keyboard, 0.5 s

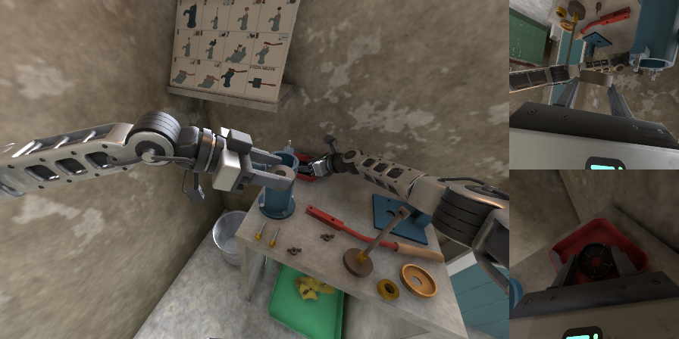R 201 468 560, -51 59 63, 77 -1 64, 62. L 45 226 253, 89 43 15, -17 0 99, 51. Base. Head 3 41. Camera 494, 0 66 75, 100 0 0

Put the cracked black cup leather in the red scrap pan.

R> a1 r7 z13 L> x8
